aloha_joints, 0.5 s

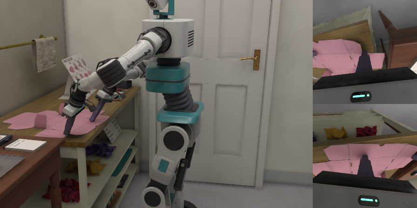R joints 45 14 -82 101 20 -76 91, 438 58 19, 46 23 -86, 4 96 27, 0. L joints 37 71 -67 114 50 -49 51, 449 305 30, 41 -15 -90, 4 99 -15, 0. Torso joints 389. Base. Camera -331 1634 577, 25 -93 -26, -97 -26 1
[0.649, 1.237, -1.168, 1.994, 0.865, -0.852, 0.891, 0.00, 0.778, 0.243, -1.434, 1.759, 0.352, -1.332, 1.584, 0.00, 0.389, 0.000, 0.000, 0.000]

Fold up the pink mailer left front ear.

[0.660, 1.283, -1.132, 2.005, 1.148, -0.712, 0.776, 0.00, 0.769, 0.238, -1.443, 1.726, 0.372, -1.319, 1.574, 0.00, 0.388, 0.000, 0.000, 0.000]
